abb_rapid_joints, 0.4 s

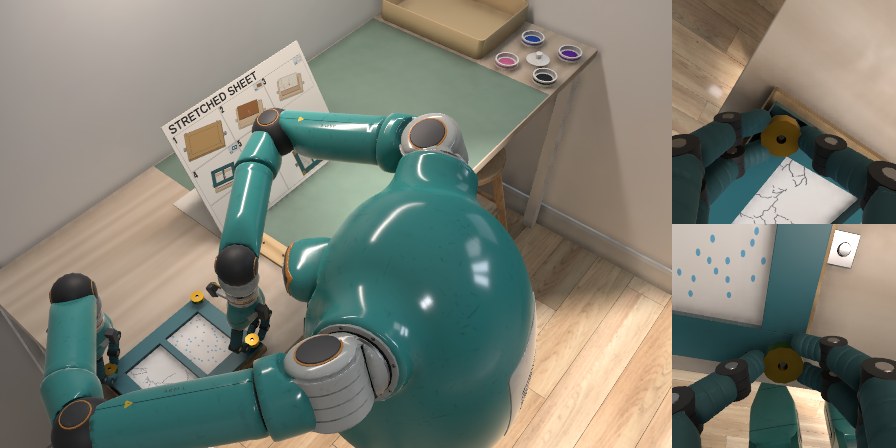R joints 84 24 -85 113 -105 83 22, 283 33 846, 1 -1 -100, -8 -100 1, 17, tips 0 -20 145, 12 13 146, -12 15 146. L joints 76 50 -74 85 -98 79 -25, 505 191 847, 0 1 -100, 22 -97 -1, 16, tips 0 17 145, 12 -17 146, -12 -15 145. Torso joints 486. Base. Camera -166 633 1990, 27 -61 -74, -93 -38 -2
T_ROB_R: MoveAbsJ [84.0,23.6,-84.6,112.9,-105.4,82.9,22.0], vmax, fine, tool0;
T_ROB_R: g_MoveTo 17.2;
T_ROB_R: Set_thumb [0.0,-20.4,144.8];
T_ROB_R: Set_index [11.5,13.0,146.3];
T_ROB_R: Set_middle [-11.5,14.8,146.4];
T_ROB_L: MoveAbsJ [75.6,49.6,-74.4,85.4,-98.0,79.1,-25.4], vmax, fine, tool0;
T_ROB_L: g_MoveTo 16.0;
T_ROB_L: Set_thumb [0.0,16.9,145.0];
T_ROB_L: Set_index [11.5,-17.0,146.4];
T_ROB_L: Set_middle [-11.5,-15.3,145.3];
Set_torso [486.4];
Set_base [0.0,0.0,0.0];

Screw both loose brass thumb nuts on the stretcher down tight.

T_ROB_R: MoveAbsJ [78.9,22.6,-80.1,113.0,-108.7,88.0,71.3], vmax, fine, tool0;
T_ROB_R: g_MoveTo 2.7;
T_ROB_R: Set_thumb [0.0,0.0,135.9];
T_ROB_R: Set_index [11.5,-3.2,139.2];
T_ROB_R: Set_middle [-11.5,-3.3,138.4];
T_ROB_L: MoveAbsJ [76.7,50.1,-76.3,85.3,-97.2,78.0,-76.2], vmax, fine, tool0;
T_ROB_L: g_MoveTo 1.2;
T_ROB_L: Set_thumb [0.0,-5.2,134.9];
T_ROB_L: Set_index [11.5,2.2,137.8];
T_ROB_L: Set_middle [-11.5,-1.9,139.7];
Set_base [0.2,0.1,0.0];
